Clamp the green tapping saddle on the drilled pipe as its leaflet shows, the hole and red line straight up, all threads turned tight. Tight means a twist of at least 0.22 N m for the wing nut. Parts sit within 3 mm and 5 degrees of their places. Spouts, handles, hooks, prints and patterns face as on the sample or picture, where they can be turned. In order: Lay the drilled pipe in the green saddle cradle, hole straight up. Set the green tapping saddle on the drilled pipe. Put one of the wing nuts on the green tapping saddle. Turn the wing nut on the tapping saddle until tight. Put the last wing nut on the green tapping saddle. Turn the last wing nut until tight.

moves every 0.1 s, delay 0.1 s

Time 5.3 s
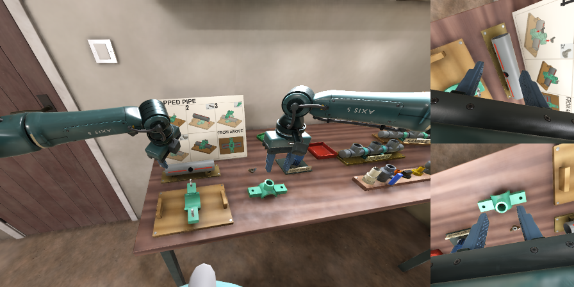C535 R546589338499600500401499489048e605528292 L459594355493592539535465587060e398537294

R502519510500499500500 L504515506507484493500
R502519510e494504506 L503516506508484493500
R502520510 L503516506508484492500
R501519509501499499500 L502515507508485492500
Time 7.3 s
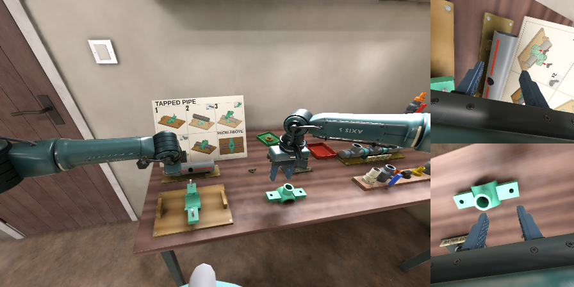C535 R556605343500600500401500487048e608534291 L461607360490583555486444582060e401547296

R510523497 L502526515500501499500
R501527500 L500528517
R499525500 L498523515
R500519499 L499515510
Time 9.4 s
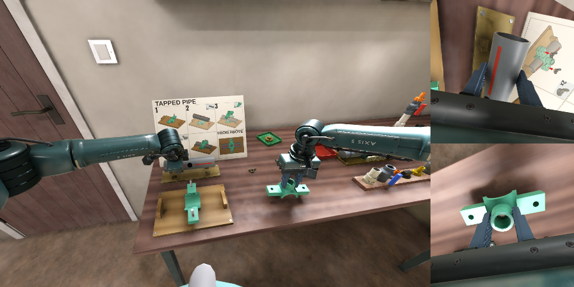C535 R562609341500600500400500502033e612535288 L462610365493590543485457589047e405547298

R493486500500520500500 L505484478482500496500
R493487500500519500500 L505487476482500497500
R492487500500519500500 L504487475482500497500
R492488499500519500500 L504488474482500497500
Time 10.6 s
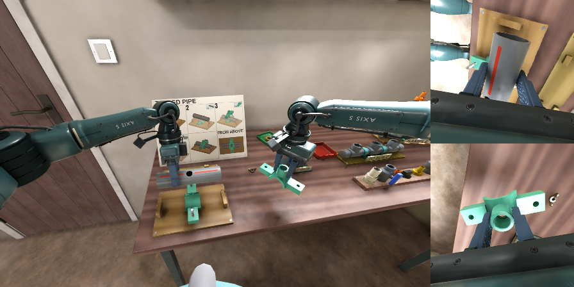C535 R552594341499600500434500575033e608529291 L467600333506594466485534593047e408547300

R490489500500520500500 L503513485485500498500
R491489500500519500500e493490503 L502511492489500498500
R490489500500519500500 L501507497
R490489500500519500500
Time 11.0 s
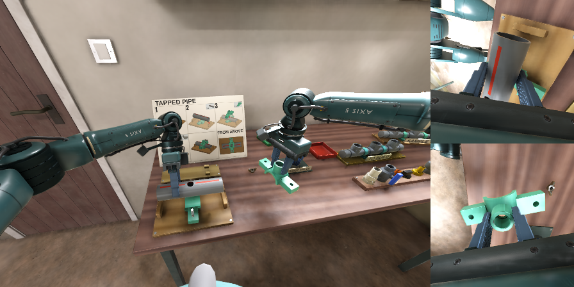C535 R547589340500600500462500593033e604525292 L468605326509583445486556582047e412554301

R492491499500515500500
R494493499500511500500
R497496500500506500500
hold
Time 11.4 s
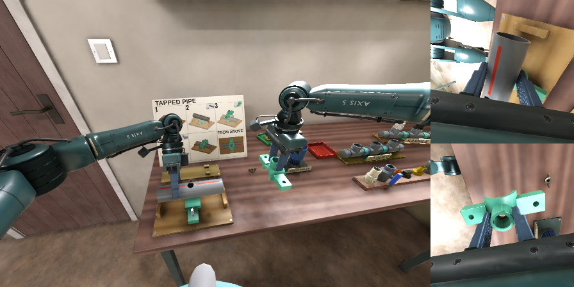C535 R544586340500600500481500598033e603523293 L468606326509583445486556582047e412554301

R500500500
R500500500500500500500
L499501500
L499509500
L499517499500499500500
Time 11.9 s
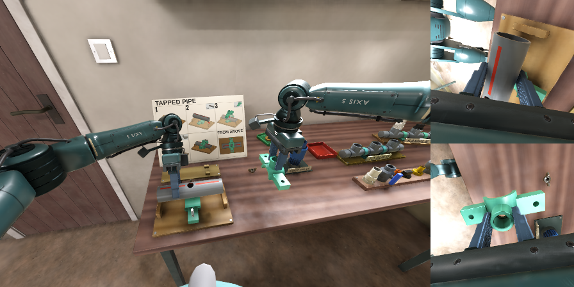C535 R544585340500600500483500599033e603523293 L468606326509583445486555582047e412554301

L500519499
L500517500
L500515500
L500514500
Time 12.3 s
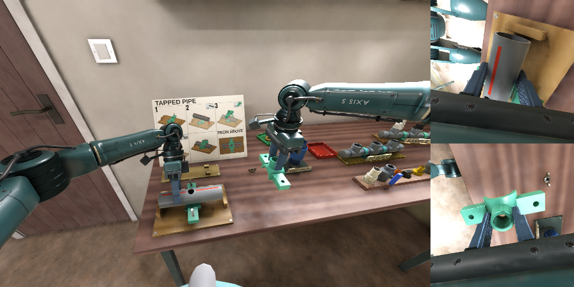C535 R544585340500600500483500599033e603523293 L468615325510583445486556582047e412558300

L500511500
L500508500
L500504500
hold
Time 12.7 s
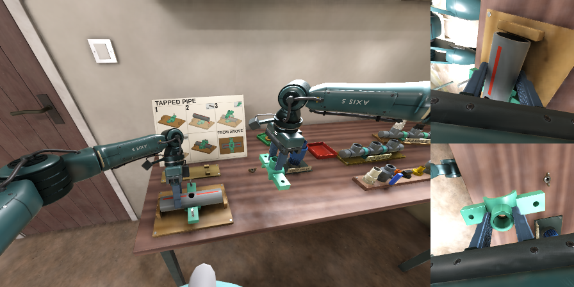C535 R544585340500600500483500598033e603523293 L468619325510583445486555582047e413560300

hold
L500501501500500500513
hold
R500500500 L500500500
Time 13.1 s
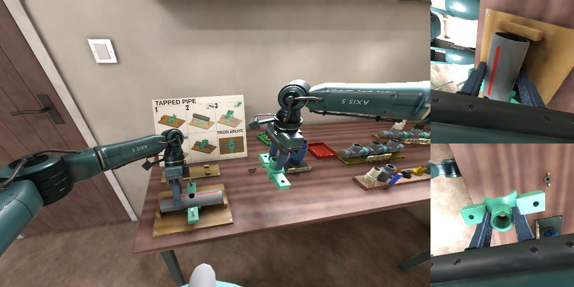C535 R544585340500600500483500598033e603523293 L468619326510583445486555582060e413560300

hold
L499493504
L498483511
R493500499 L494472517501500500500
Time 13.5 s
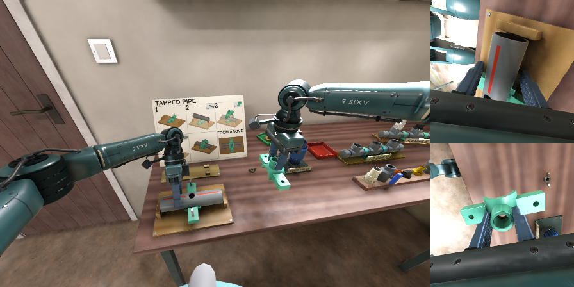C535 R544585340500600500483500598033e603523293 L468617327510583445486556582060e413559300

R480500496 L489465520502501500500
R465501494 L478468515505502500500
R455501493 L464479504510504500500
R451501492e466492518 L455489494512505501500
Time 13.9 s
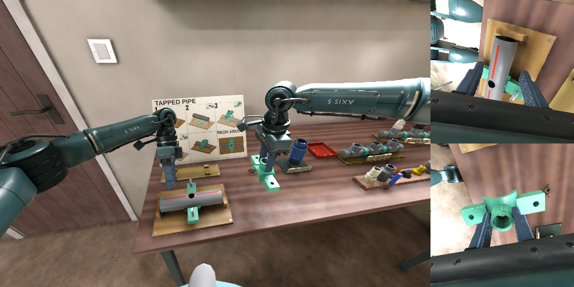C535 R533586338500600500483500598033e598523297 L460604333508586450487551585060e413552301

R450502491 L453493489513506501500e452488473
R450502491 L452495488514506501500e452488468
R450503491 L452495488514506501500
R451504491 L453496488513506501500
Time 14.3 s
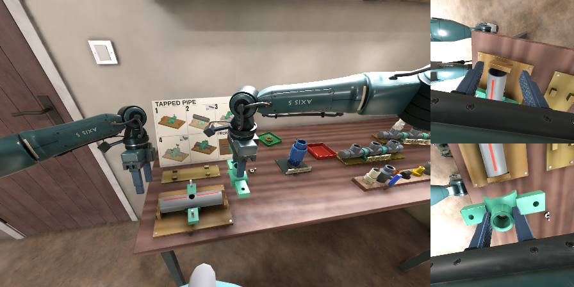C535 R512588335500600499483501599033e582520305 L440602329504595468495532595060e392547290

R450503492 L453494489513506500500
R451504492501500500500 L453495489513506500500
R450505492 L452495489513506501500
R455506492 L457495489512505501500
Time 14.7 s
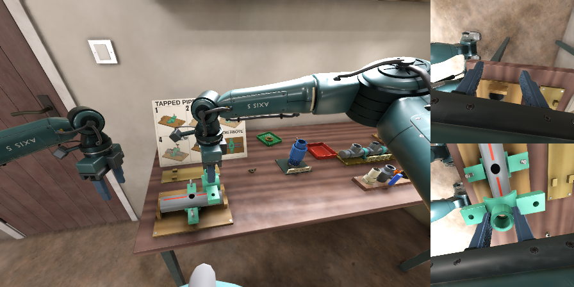C535 R491589331500600500483500599033e564521310 L420599325501599488504512599060e376546273

R465508494 L466496491509504501500
R479507497 L479498495506503501500
R492503499 L491499498
hold
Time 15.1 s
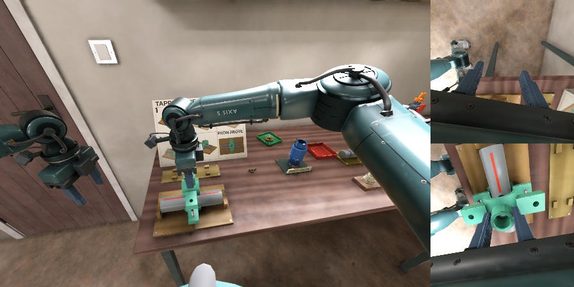C535 R478592329500600500483500599033e550524311 L407598322500600500509500600060e368545257

hold
hold
R500508500500500501500
R501515499500500502500
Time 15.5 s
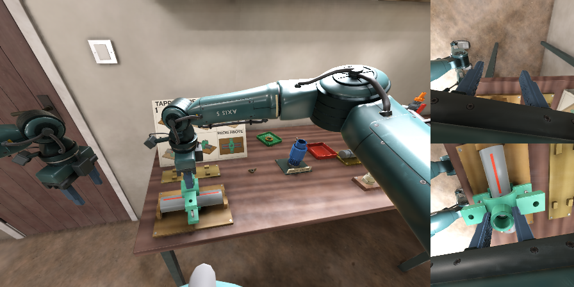C535 R478593329500600500483500599033e549524311 L407597321500600500509500600060e368545257

R501517499500500502500
R500513500
R500513500
R500514500
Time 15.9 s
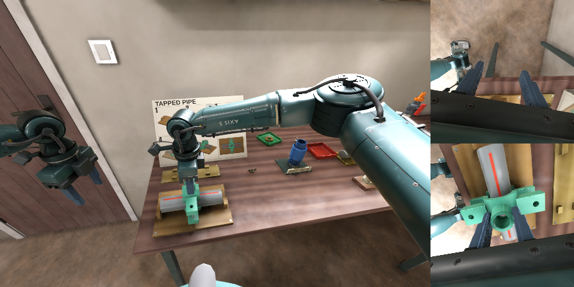C535 R478599329498600500483500599033e550527312 L407597321500600500509500600060e368545257

R500514500
R500513499
R500510499
R500507500e499499499
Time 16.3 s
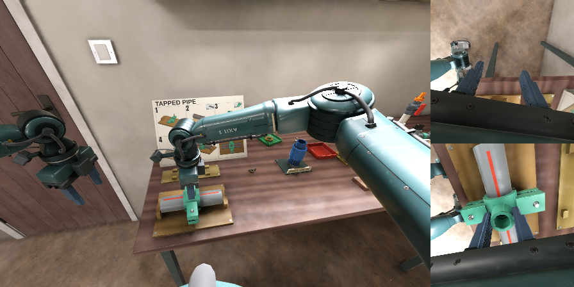C535 R478605328498600500483500599033e550530312 L407597321500600500509500600060e368545257

R500504500e498498499
hold
hold
hold
R500501500500500500515
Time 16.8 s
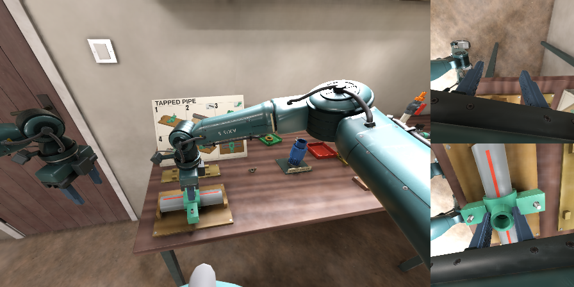C535 R478606329498600500483500599033e549530312 L407597321500600500509500600060e368545257

hold
hold
hold
R500499500
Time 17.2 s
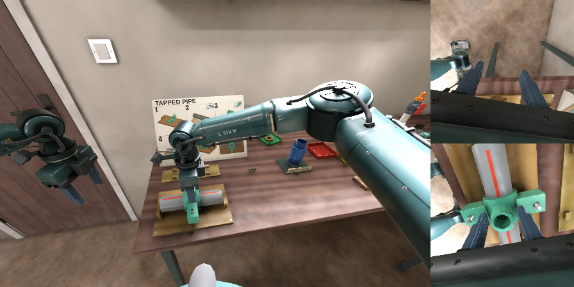C535 R478606328498600500483500599048e549530312 L407597321500600500509500600060e368545257

hold
R500493500
R500481500
R509477507500499500483
R524485518
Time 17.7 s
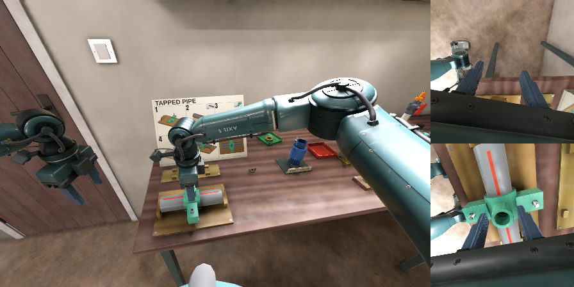C535 R478602328497600500483499599048e550528312 L407597321500600500509500600060e368545257

R536496527500499500500
R543507531500498499500
R544514531
R543515531500498499500
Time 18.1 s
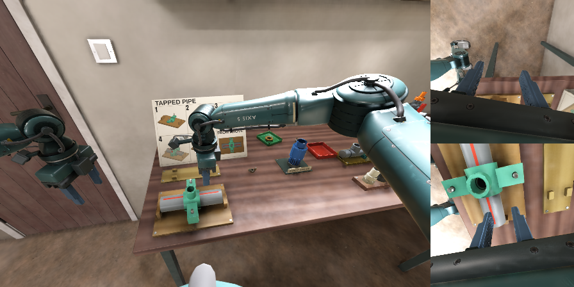C535 R491600339498600500481499598031e561528312 L407597321500600500509500600060e368545257

R543514532500498499500
R544513532500498499500
R545512533500498500500
R544511532500498500500
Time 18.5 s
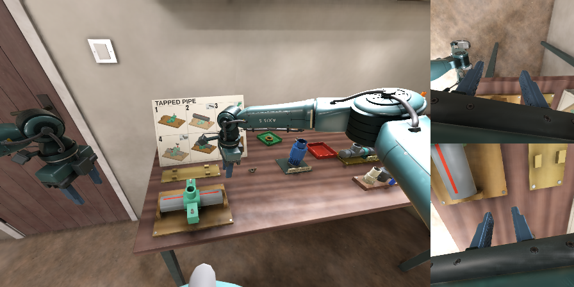C535 R510606353499600500478500598031e571533311 L407597321500600500509500600060e368545257

R544510533500498499500
R544509533500498499500
R539510528500498499500
R530512521
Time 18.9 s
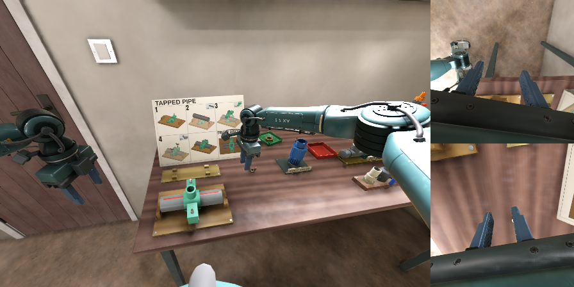C535 R529610367499600499475500597031e576539311 L407597321500600500509500600060e368545257

R517510513
R507504506
hold
hold
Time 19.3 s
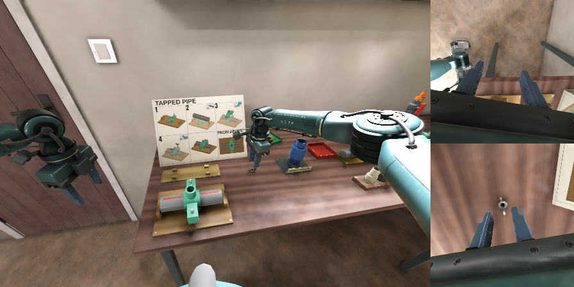C535 R538614373500600499474500597031e576542311 L407597321500600500509500600060e368545257

hold
R500513501
R500525501500501500500
R500527500e494511502
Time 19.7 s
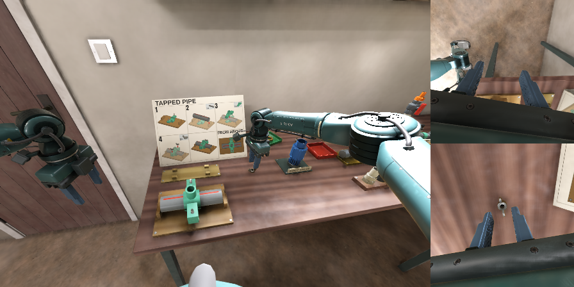C535 R538619373500600500474500597031e575545311 L407597321500600500509500600060e368545257

R500520500 Le499498500
R500513500
R500508500
R500505500
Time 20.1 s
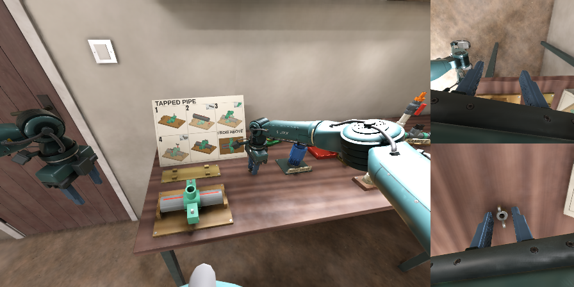C535 R538626373500600500475500597031e574547312 L407597321500600500509500600060e368545257

hold
hold
R500500500501500500469
hold
hold
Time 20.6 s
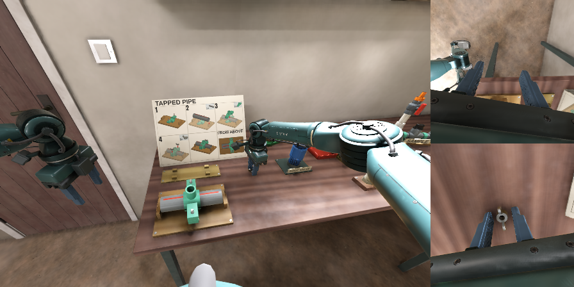C535 R538626373500600500475500597030e574548311 L407597321500600500509500600060e368545257

hold
hold
hold
R500494500
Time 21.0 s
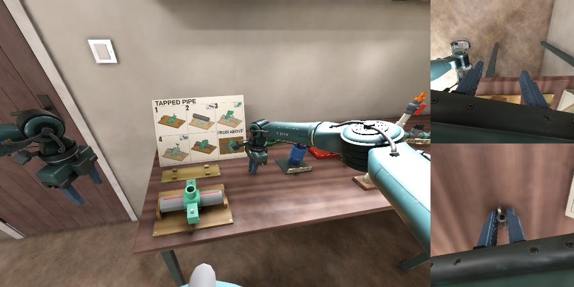C535 R538626373500600501475499597017e574548311 L407597321500600500509500600060e368545257

R500484500
R493476492500499500500
R480474479499497500500
R470474469499495500500
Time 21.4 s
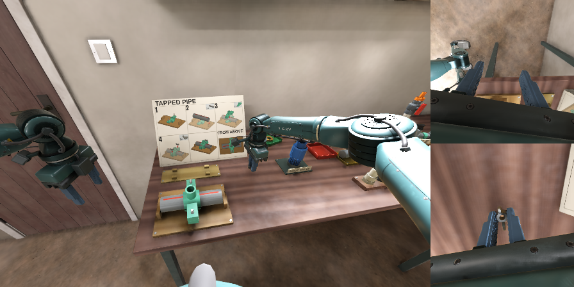C535 R536619371500600501474499596017e576544311 L407597321500600500509500600060e368545257

R466478464500495500500
R465481462500495500500
R464483462499495500500
R463483462499494500500
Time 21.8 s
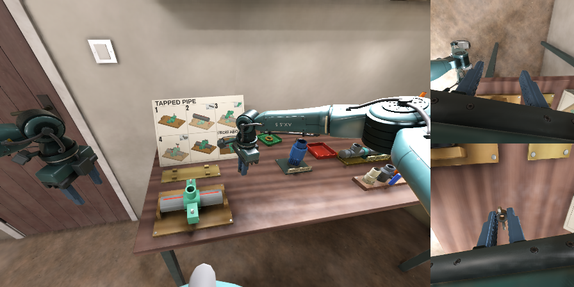C535 R519609353500600501465500594017e577534310 L407597321500600500509500600060e368545257

R464484462499494500500
R464484463500495501500
R463484463500495501500
R462485463499494500500
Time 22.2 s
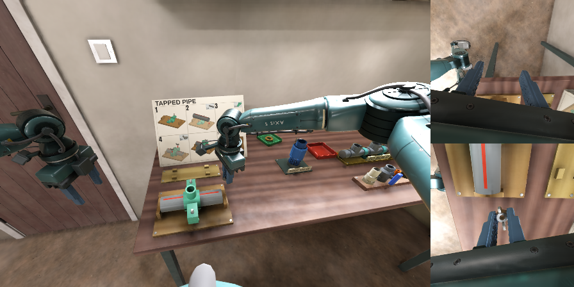C535 R506603339500600501459499591017e574530310 L407597321500600500509500600060e368545257

R462486463499494500500e475486501
R462489463500495500500
R460492463500495500500
R465499468500495500500
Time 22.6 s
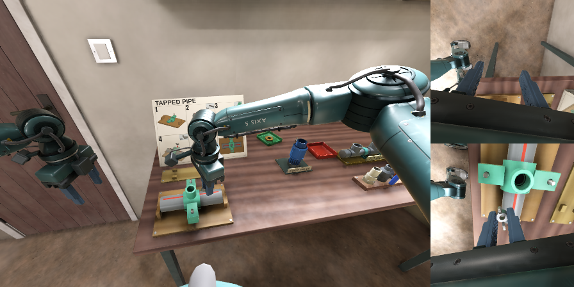C535 R489597323500600500451500587017e563524311 L407597321500600500509500600060e368545257

R476510478500496501500
R487513488
R495507495499499500500
hold
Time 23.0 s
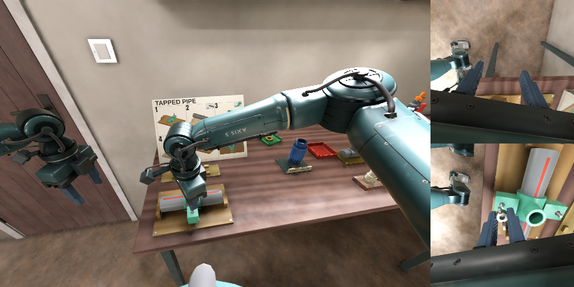C535 R480600314500600500447500585017e553525311 L407597321500600500509500600060e368545257

R500500500
hold
hold
R500507501500499501500
R501514501
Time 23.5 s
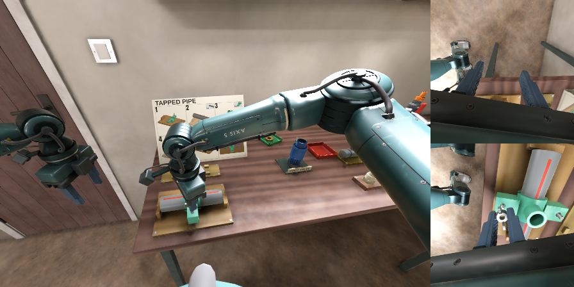C535 R480601314500600500447500585017e552525311 L407597321500600500509500600060e368545257

R501515500500500501500
R500512500
R500509500
R500508500500503500500
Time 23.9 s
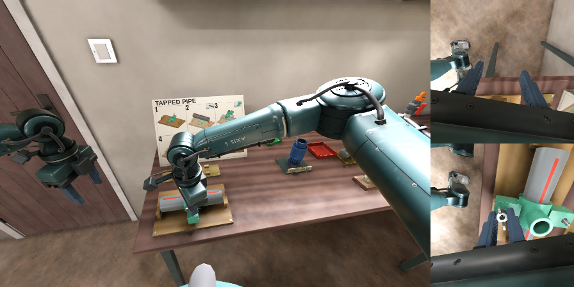C535 R480606314499600500446500584017e552529312 L407597321500600500509500600060e368545257

R500505500500521500500
R500502500500537500500
R500501500500528500500
R500501500500511500500
